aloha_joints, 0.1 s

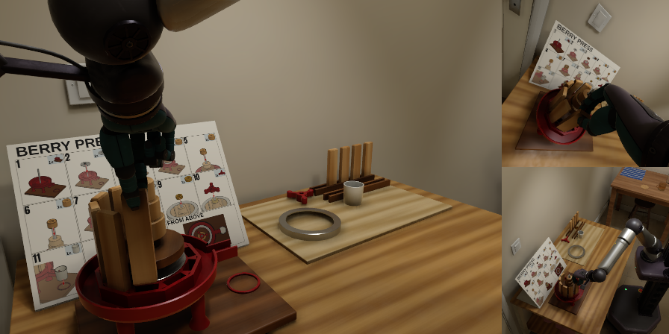R joints -30 43 25 76 -65 73 109, 566 320 250, 11 -7 -99, 81 -58 13, 7, tips 15 36 124, 23 58 125, 7 57 125, -10 43 56, -22 42 51. Torso joints 695. Base. Camera 187 526 402, 64 -71 -29, -75 -66 -3
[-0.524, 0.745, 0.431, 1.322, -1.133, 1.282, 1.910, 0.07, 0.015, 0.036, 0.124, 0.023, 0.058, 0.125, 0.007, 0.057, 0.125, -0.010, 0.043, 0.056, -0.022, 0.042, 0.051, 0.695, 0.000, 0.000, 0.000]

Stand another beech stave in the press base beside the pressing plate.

[-0.512, 0.744, 0.429, 1.336, -1.142, 1.250, 1.909, 0.00, 0.016, 0.054, 0.118, 0.022, 0.050, 0.122, 0.006, 0.048, 0.120, -0.010, 0.044, 0.056, -0.021, 0.041, 0.051, 0.695, 0.000, 0.000, 0.000]
